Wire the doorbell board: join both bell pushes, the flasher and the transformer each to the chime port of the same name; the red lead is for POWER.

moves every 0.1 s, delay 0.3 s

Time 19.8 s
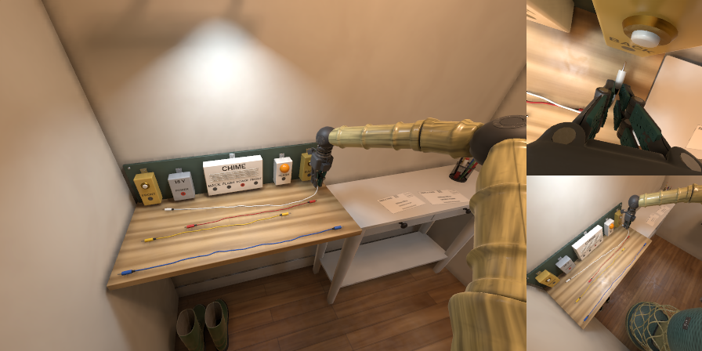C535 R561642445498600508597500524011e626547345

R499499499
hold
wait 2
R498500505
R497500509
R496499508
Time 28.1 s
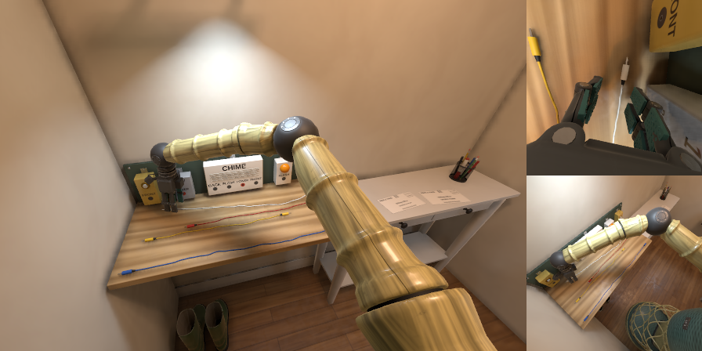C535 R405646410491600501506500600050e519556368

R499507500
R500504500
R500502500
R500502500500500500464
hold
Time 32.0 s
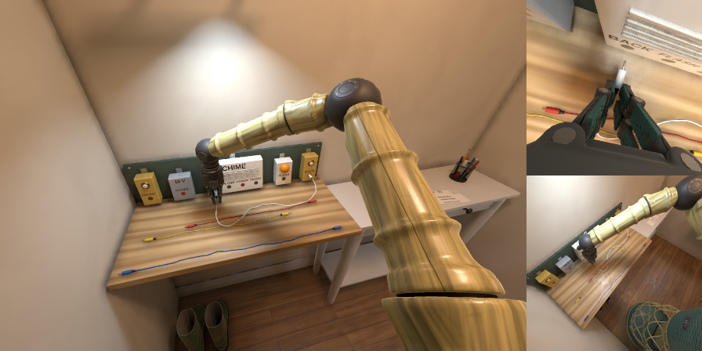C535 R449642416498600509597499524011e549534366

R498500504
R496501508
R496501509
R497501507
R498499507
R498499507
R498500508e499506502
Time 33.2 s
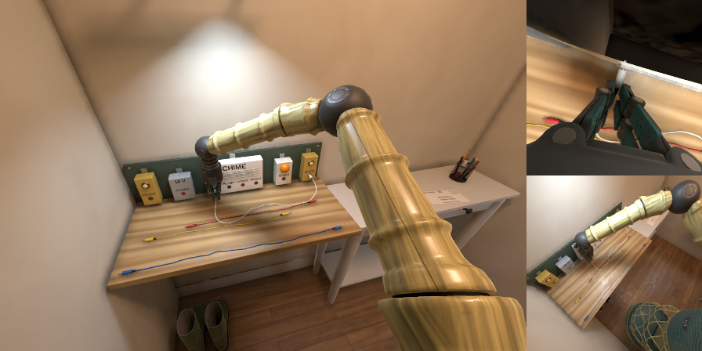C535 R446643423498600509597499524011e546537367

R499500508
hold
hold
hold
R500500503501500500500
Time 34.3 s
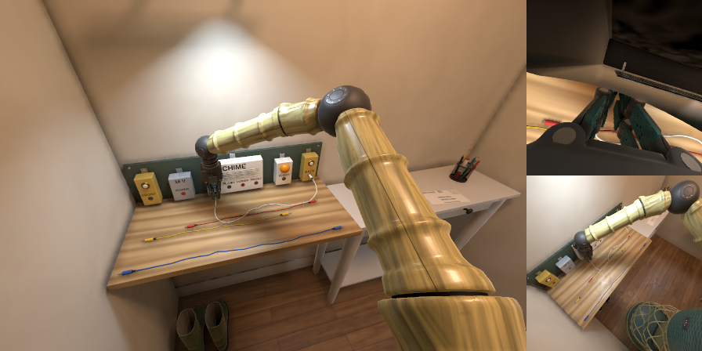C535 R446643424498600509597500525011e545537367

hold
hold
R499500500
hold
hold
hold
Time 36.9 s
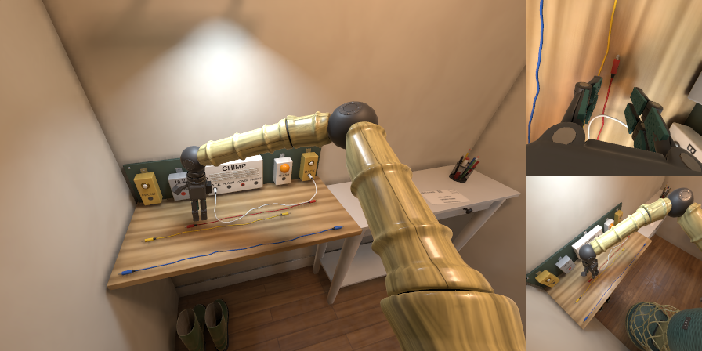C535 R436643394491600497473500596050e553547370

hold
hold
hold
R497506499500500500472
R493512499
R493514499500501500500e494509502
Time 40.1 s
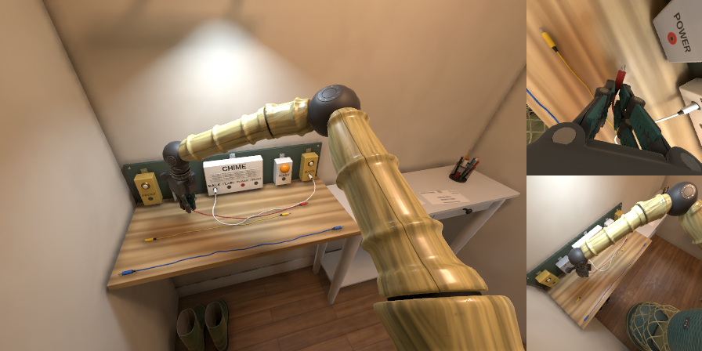C535 R424636398492600506559500580011e538536366

R488508513500527500500e477502496
R490511514500523500500e479506498
R493511512501514500500e485507499
R496509510501505500500
R498506507
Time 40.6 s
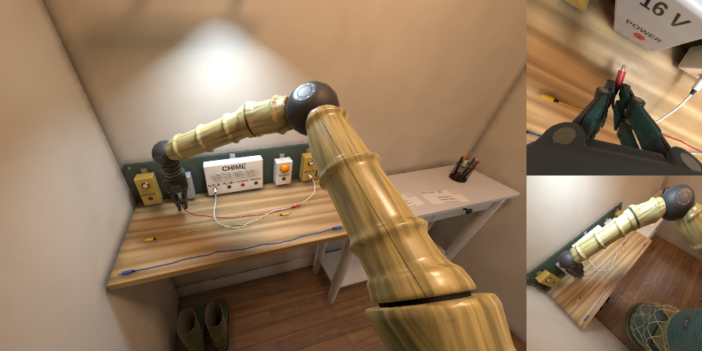C535 R417638403497600509593500537011e525535364

R499503504
R499501502
hold
R500500500
hold
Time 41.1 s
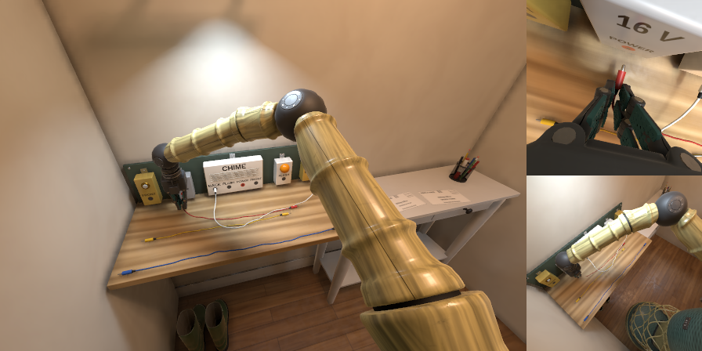C535 R415643408498600509597500524011e520539364

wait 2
R498500506
R496500511
R496500511
R497500508
R498499508
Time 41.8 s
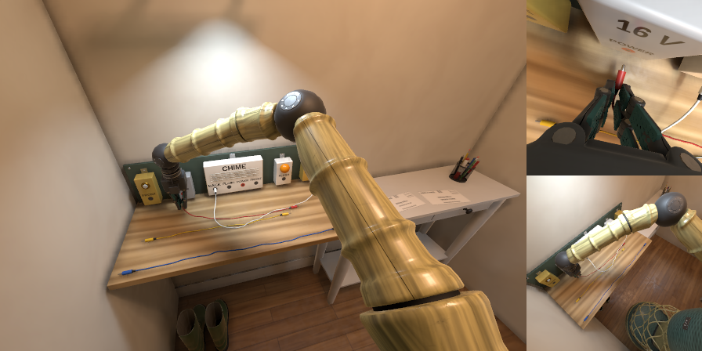C535 R414643409498600510597500525011e519539364

R498500507
R498500506
R498500507502500501500
R498500509e500505502
R498500511
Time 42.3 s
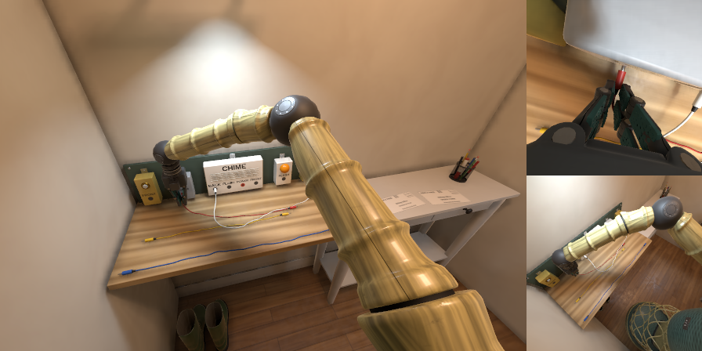C535 R413643414498600509597500524011e517542364

R498500512502500501500
R498500509
hold
hold
hold
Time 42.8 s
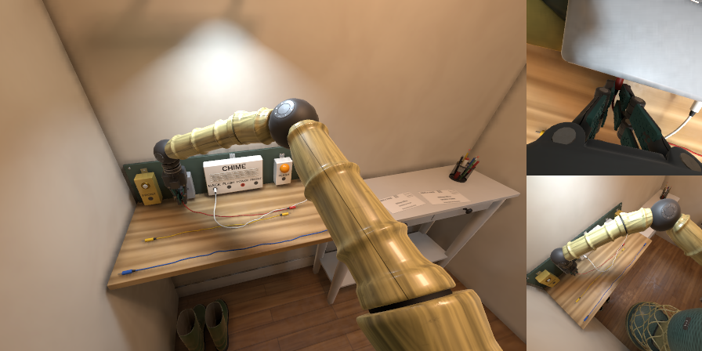C535 R412643416498600509597500524011e516544365

R500501503501500500500
R500500500
R501500499500500500500
hold
hold
R500500499500501500517
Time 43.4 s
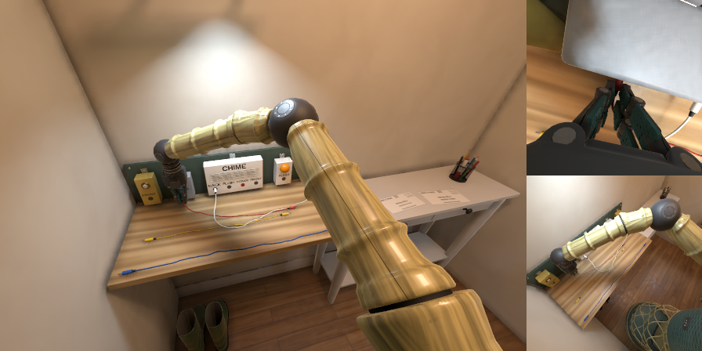C535 R412643416498600509597500524011e516543364

hold
hold
R500500500
hold
hold
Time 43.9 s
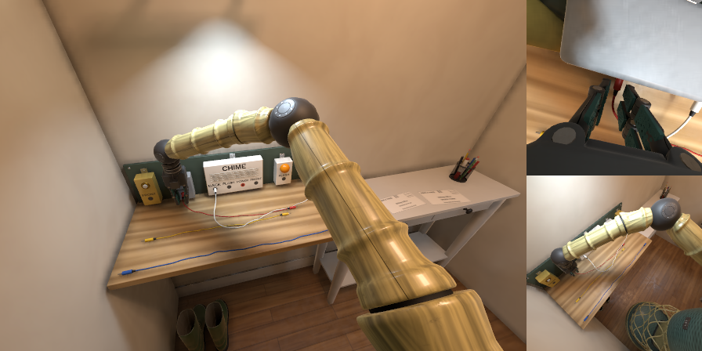C535 R412643416498600509597500524028e517543364

hold
R503490494
R509480490
R525476489500503500500e527476499
R542480492500507500540e540475500
R554487497499515500540e545475499
R559495501499523500540e544477497
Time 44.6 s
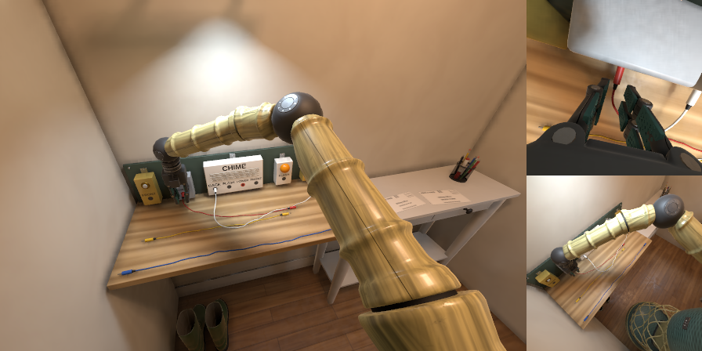C535 R414639414498600509597500524028e519539363

R560499502499528499500e541479495
R560499502499530499500e539480494
R560499503500530500500e538480492
R560499503500531500500e537482491
R559499502499531499500e535484490
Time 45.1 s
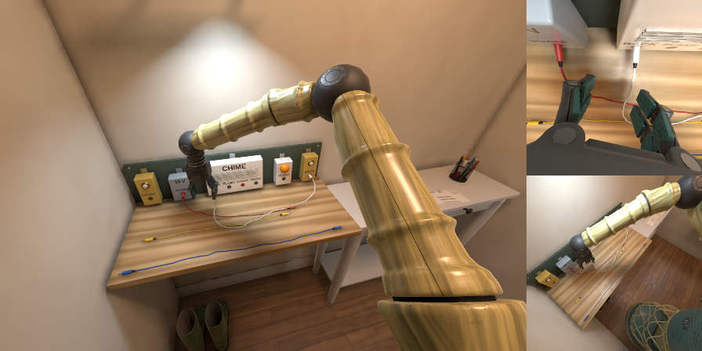C535 R442633412501600510600500491070e542525362

R559499503499530499500e534485490
R559499503500530499500e534486489
R559499502500530499500e533487488
R559499502499530499500e533489487
R559501503499529499500e532491487
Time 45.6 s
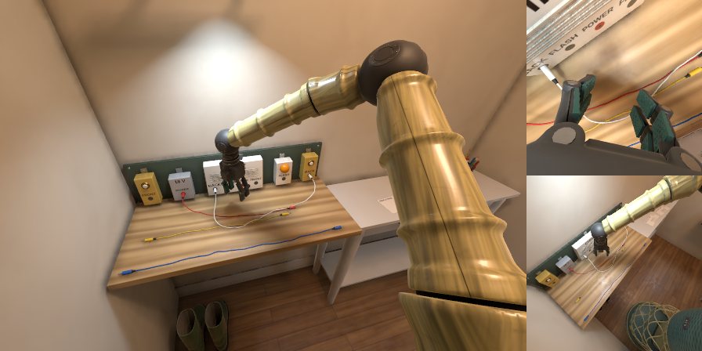C535 R475633414505600508579501438070e562516357

R554507502500523499500e529496490
R547514502500516499500e525501494
R536517501500510499500e518504497
R525518500
R515514500500501500500
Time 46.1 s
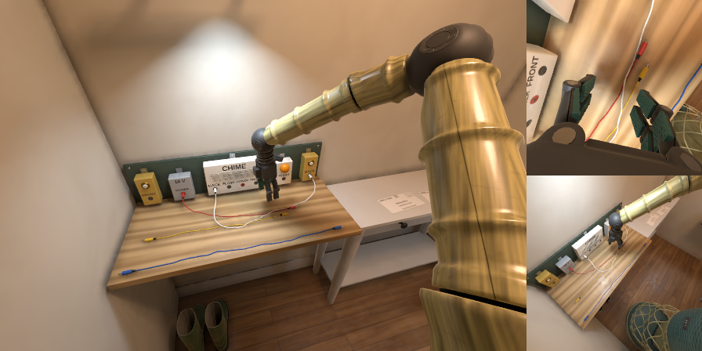C535 R506633415509600504537500407070e581511351

R509510500
R504505499
R501502499
hold
hold
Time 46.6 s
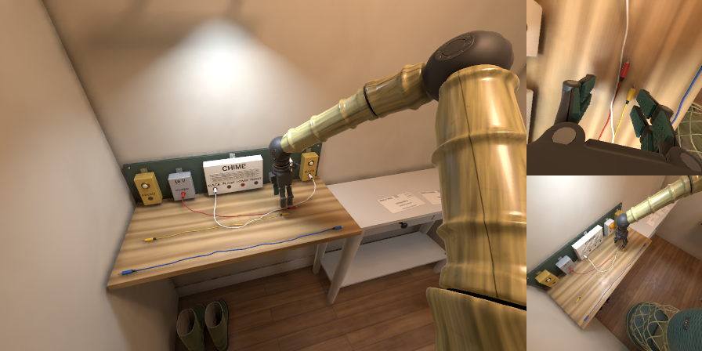C535 R519642416509600503528500404070e588513350

hold
hold
R499499500
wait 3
R504509498500502500460
R508517497500503499460e502507504
R508520498500504499460
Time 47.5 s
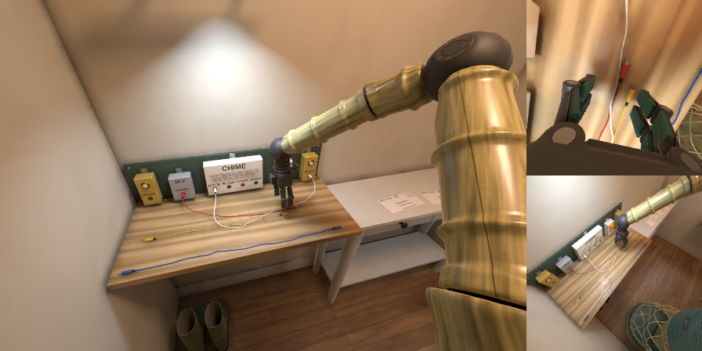C535 R520642415509600503528500404070e588513350

R505517499500503500479
R502513499
R500509499
R500506500
R500506500
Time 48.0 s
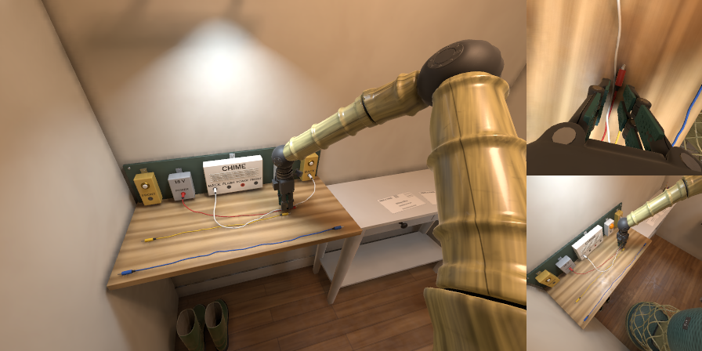C535 R523650415510600502523500403023e587516352

hold
R500502499
hold
R500503499500501500477
hold
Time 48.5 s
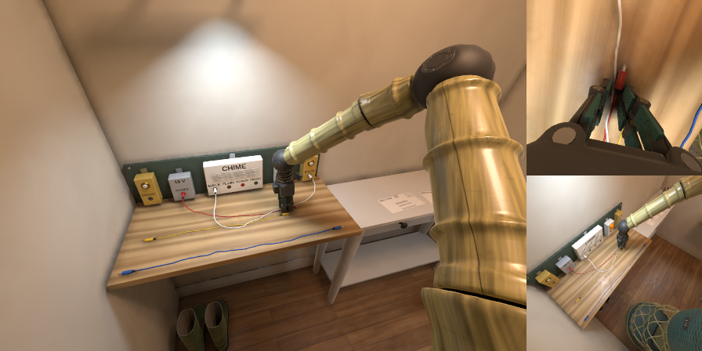C535 R523653415510600502523500403023e586518353

R500502500
hold
hold
hold
R495490501500499500500e501498499
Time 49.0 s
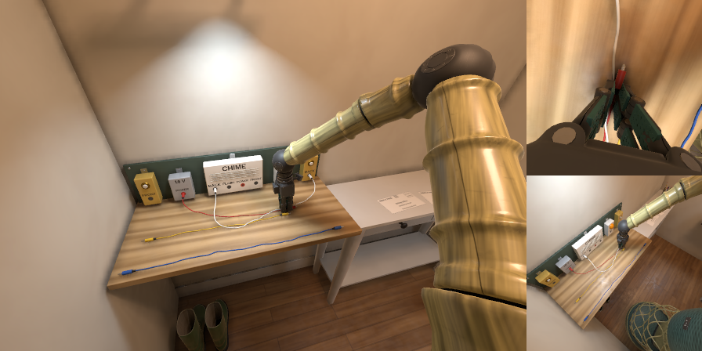C535 R523654415509600503522500403011e586518353

R489478502500496500500e501493496
R484470503500486500500e500491495
R480469502500476500500e501493495
R477474502500470500500e501498498
R476482503500468500500e500502501
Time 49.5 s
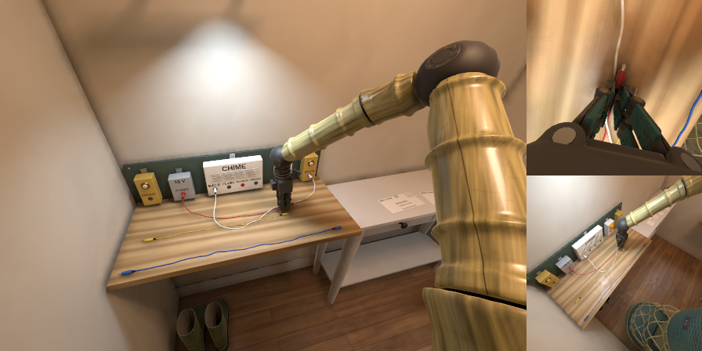C535 R520648415509600503528500404011e586516352

R475488502500468500500e497505504
R473492501500469500500e495507506
R471495501500469500500e494509507
R471497501500468500500e493510508
R471499501500468501500e492512509
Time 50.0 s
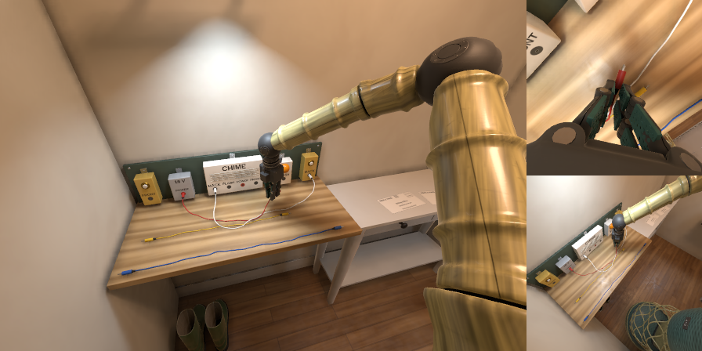C535 R507637416507599508576500435011e586515352

R471500501500468501500e492512509
R471502502500468500500e491514510
R472504505500469500500e489516511
R474509510500475500500e486518512
R477513513500482501500
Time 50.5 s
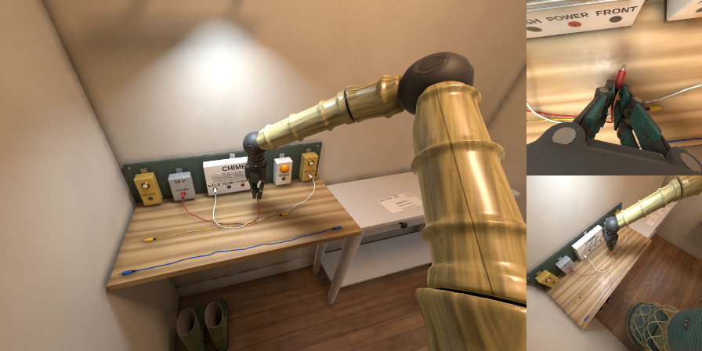C535 R491636417502600510599499490011e582521356

R485513512500491501500
R493509510
R498505506501499500500
R499504503
R499502502
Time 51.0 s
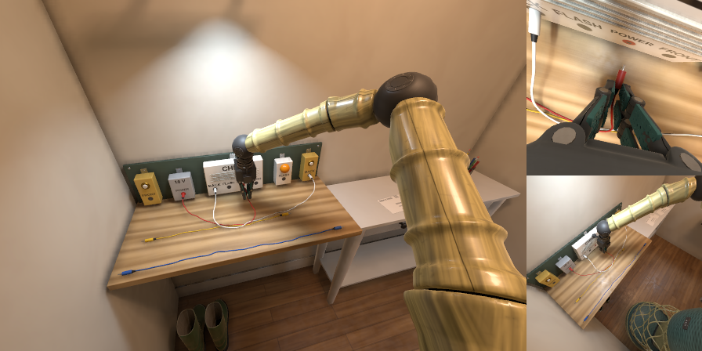C535 R480641423498600509597500524011e574530362

hold
hold
R500499500
hold
hold
R498500506
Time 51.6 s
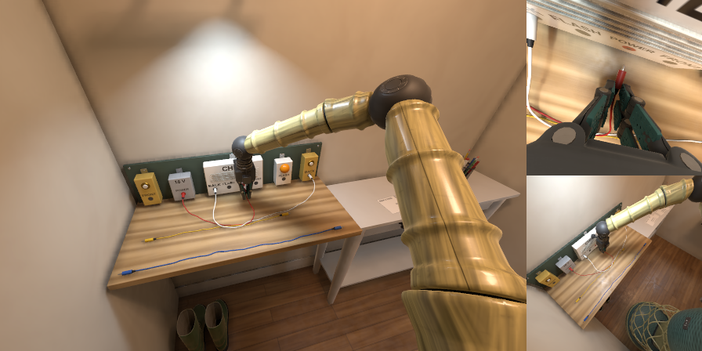C535 R479643424498600510597499525011e573531363

R496500512
R496500512
R497500509
R498500506
R498499506e498505502
R498500506e499505502
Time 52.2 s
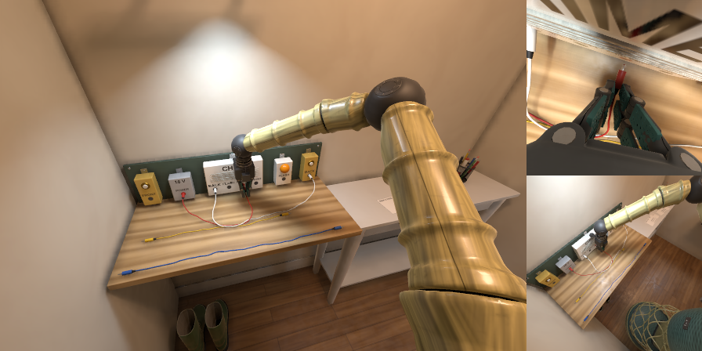C535 R478643428498600509597500525011e571533364

R498500508501501501500e499503501
R498500510502501501500e498502501
R498500512
R497500512
R498500509
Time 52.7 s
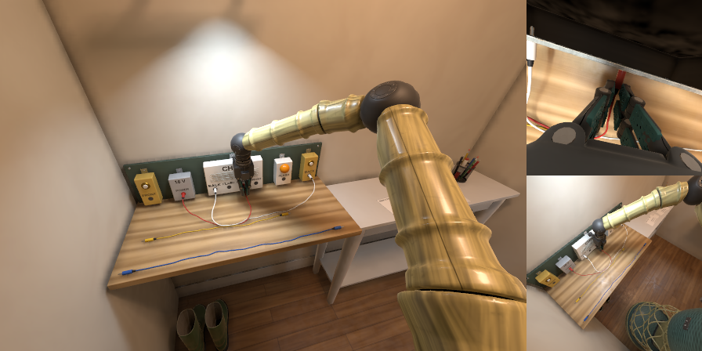C535 R477643431498600509597500524011e569535366

hold
R499500508503500501500
hold
hold
R500500503501500500500
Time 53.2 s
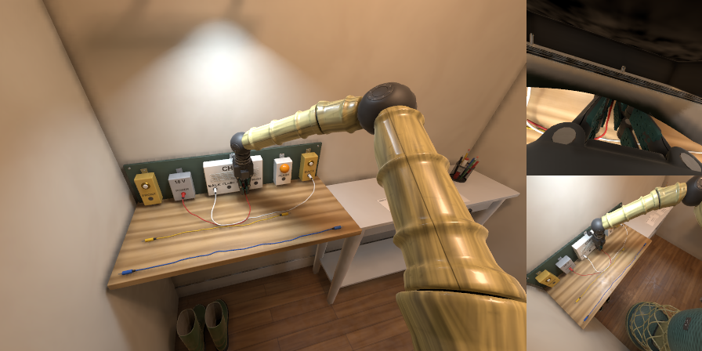C535 R477643433498600509597500524011e568536366

R500500500500500500500
hold
R500500500
hold
hold
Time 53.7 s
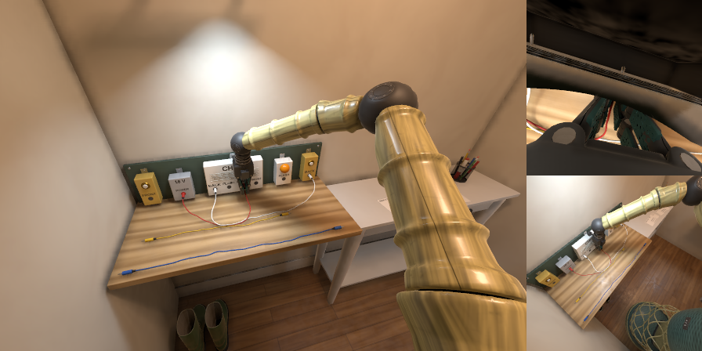C535 R477643433498600509597500524011e569535365

R500500500500500500517
hold
hold
hold
R500499499
hold
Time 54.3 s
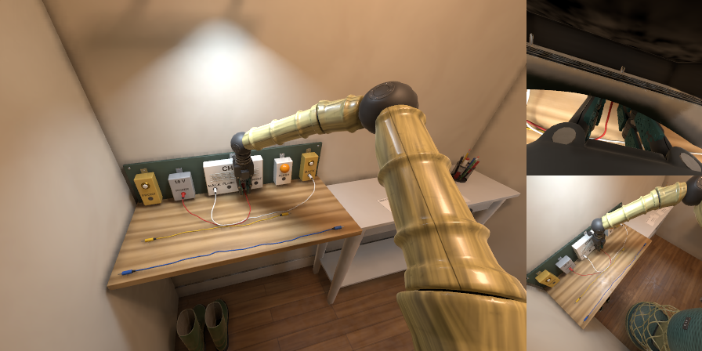C535 R477643433498600509597500524028e569535365

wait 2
R501501494
R502503488
R503502488
R502501491
R501501495
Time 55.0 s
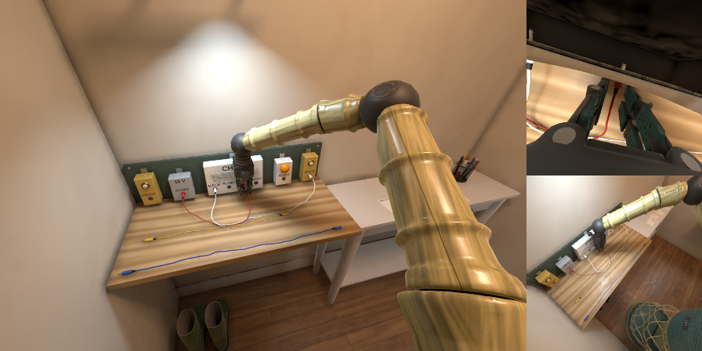C535 R478643431498600509597500524028e569534365

R500501498e503504501
Re502504501
R500500500500501500472
hold
hold
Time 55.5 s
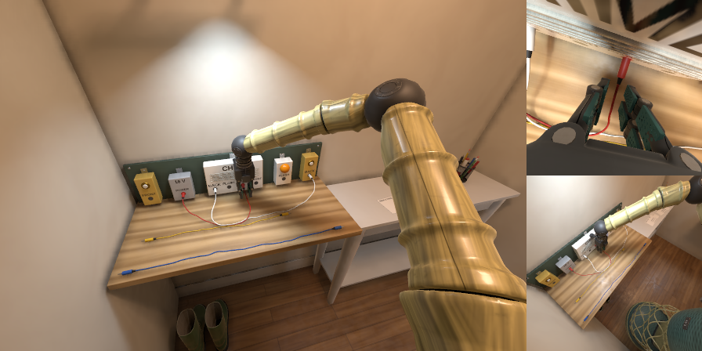C535 R478644428498600510597500524028e571533364

hold
hold
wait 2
R499500503
R498500505
R497500510501500501500
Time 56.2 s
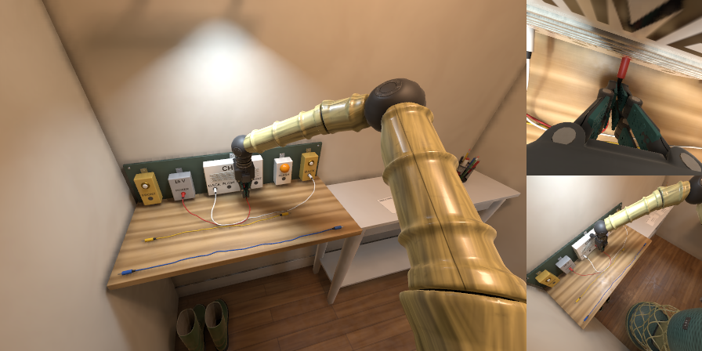C535 R478643428498600510597500524004e571533364

R497500514502500501500
R497500515503500501500
R497500513
hold
hold
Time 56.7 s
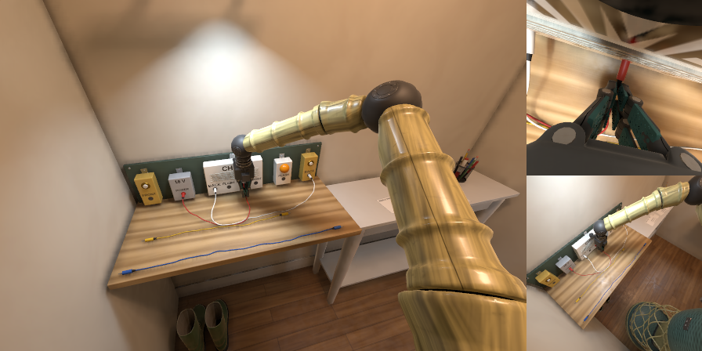C534 R478644430498600509597500524006e570535366

R499499505501500500500
R500499500
R500499500500500500500
R500499500500500500500
hold
hold
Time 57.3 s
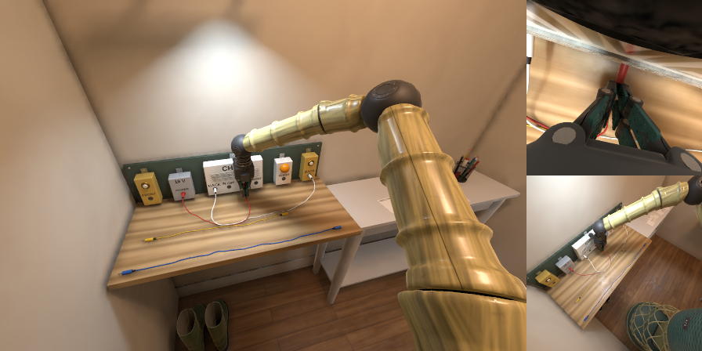C535 R478644429498600509597500524006e570534365

hold
R500499500500500500522
hold
hold
R500500499
hold
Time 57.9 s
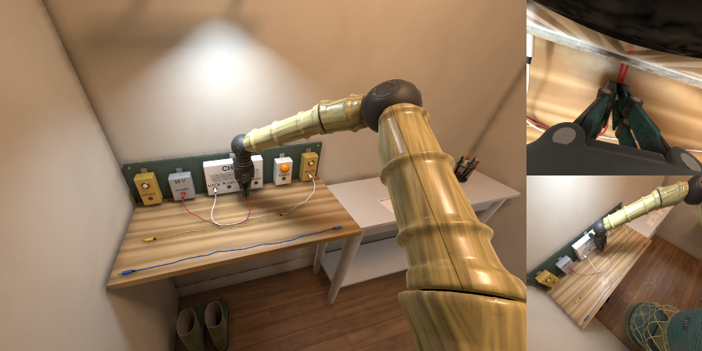C535 R478644430498600509597500524009e570534365

hold
hold
R503490493e508495497
R507480486500502500500e515486492
R515477481500512500500e517478488
R522482479500523500522e517475485
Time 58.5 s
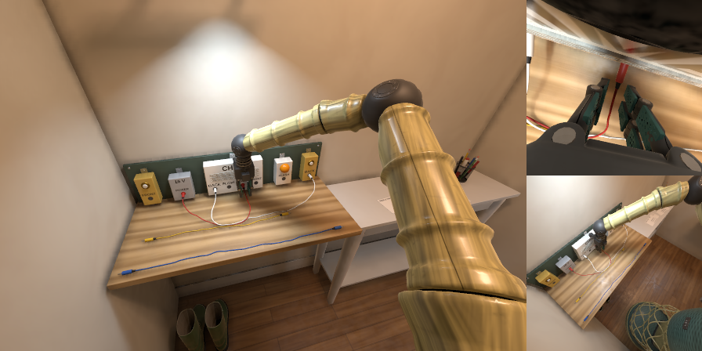C535 R478643429498600509597500524028e571533364

R523490481500529500500e513477486
R521495484500532500500e509480488
R520498486499532499500e505482490
R520500487499532499500e503484491
R520500487500533499500e503484490
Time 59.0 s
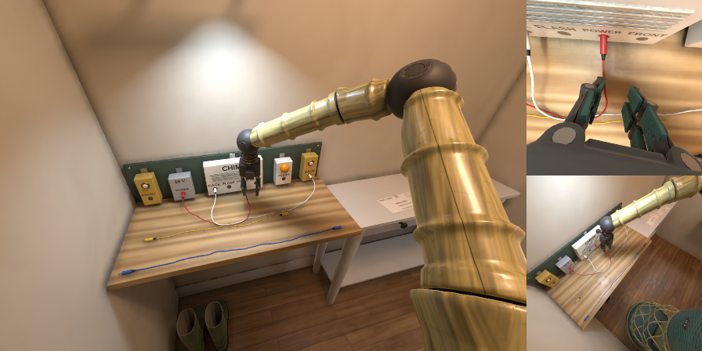C535 R488634419500599510599501489050e579521357

R520501487500533500500e503485490
R520503487499532500500e502486491
R519505487499532499500e501488492
R519508487500532499500e500490493
R518510486500531499500e499490494
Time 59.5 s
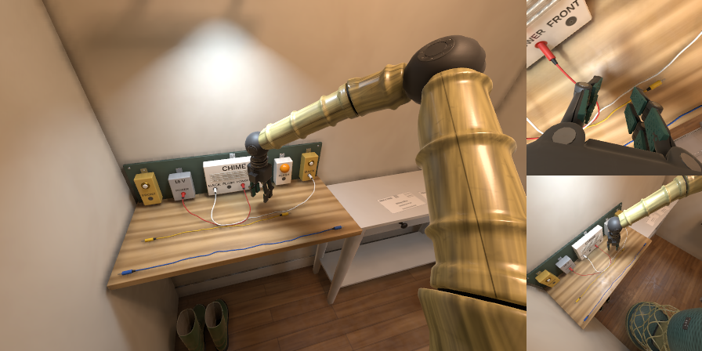C535 R498635413506600508578501438050e581514353

R518514486500525500500e500494496
R517516487500518500500e502497498
R513514490499509500500e503501500
R508510494e503502501
R504506496e501502501
